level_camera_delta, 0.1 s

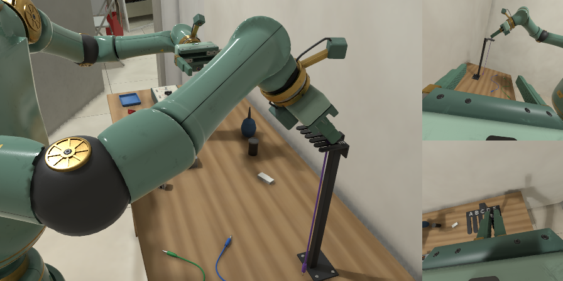R 195 322 543, 64 74 21, 31 0 -95, 8. L -1 360 933, 41 7 -91, -91 -4 -41, 110. Base. Camera 693, 0 53 85, 100 0 0

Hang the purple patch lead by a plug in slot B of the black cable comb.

R490497493500500500492 L500500500 B500500500
